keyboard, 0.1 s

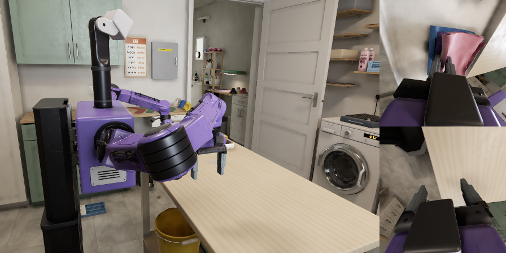R 65 345 774, 0 100 0, 91 0 40, 85. L -117 472 1512, 17 91 -39, 37 -42 -83, 16. Base. Camera 1357, 1 24 97, 100 -2 0

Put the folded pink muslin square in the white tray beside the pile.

L> r1 s1
